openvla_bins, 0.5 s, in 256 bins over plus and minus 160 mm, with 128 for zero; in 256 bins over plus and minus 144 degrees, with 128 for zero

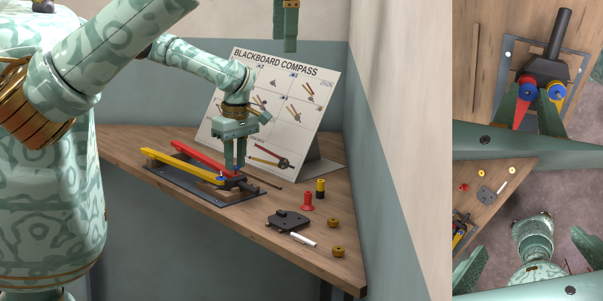R 99 -192 1177, -1 94 34, 8 34 -94, 110. L 22 31 1654, -1 94 35, -78 21 -59, 25. Base. Camera 662, 0 -94 -34

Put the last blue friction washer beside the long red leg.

128 128 128 128 128 128 255 129 135 131 128 128 128 39 128 128 128
